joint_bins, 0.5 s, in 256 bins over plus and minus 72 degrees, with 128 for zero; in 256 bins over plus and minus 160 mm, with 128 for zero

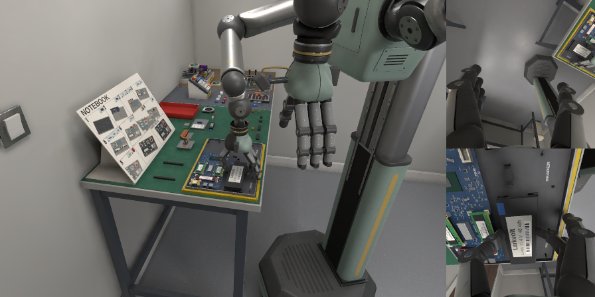R joints 76 11 -110 93 -64 -16 12, 430 6 35, 2 6 -100, -94 35 0, 51, tips 0 -36 144, 23 78 145, 0 33 146, -23 78 145. L joints 150 65 -138 128 -84 22 -126, 397 361 359, 0 0 -100, 1 -100 0, 126, tips 0 76 145, 23 -74 147, 0 -74 147, -23 -74 147. Torso joints 889. Base. Camera 615 798 620, -14 -84 -52, -99 17 0

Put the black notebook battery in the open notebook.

127 128 127 126 130 127 126 73 128 128 128 128 128 128 128 128 128 128 128 128 128 128 128 128 128 128 128 255 128 128 128 128 128 128 128 128 128 128 128 128 128 128 128 128
